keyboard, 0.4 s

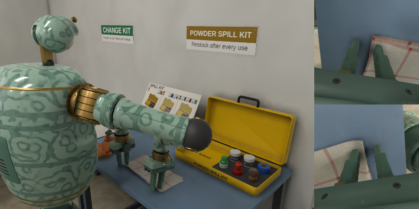R -13 633 880, -14 98 -11, -76 -18 -63, 26. L -166 633 1059, -1 100 0, 77 0 64, 26. Base. Camera 653, 0 31 95, 100 2 0

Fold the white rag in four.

R> r30 w5 q1 z18 L> a3 r32 w4
